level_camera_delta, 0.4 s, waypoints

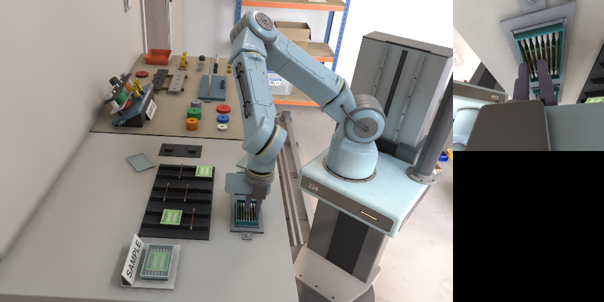R 101 604 687, -1 100 0, -100 -1 2, 12. Camera 639, 3 54 84, 100 -5 0

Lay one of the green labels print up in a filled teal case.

R497485500500500500504
